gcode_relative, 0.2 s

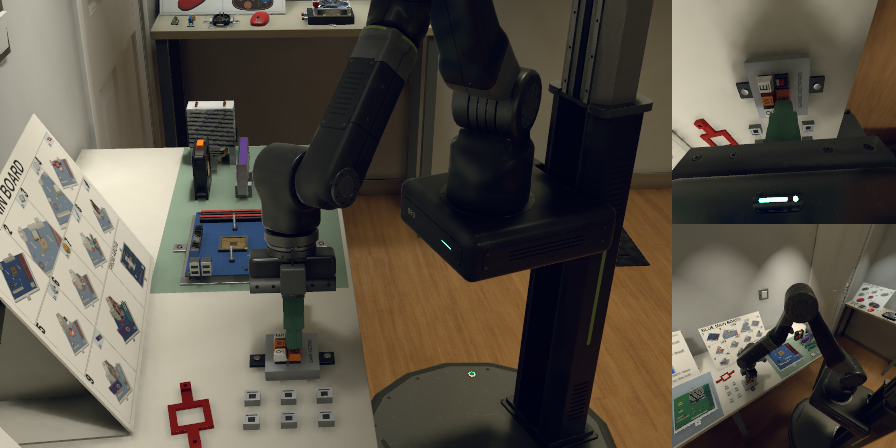R 519 255 44, 7 20 -98, -94 33 0, 0. Base. Camera 829 1122 705, -35 -81 -47, -92 39 0

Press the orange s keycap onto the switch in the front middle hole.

G91 G1 X-0.1 Y-0.2 Z-0.4
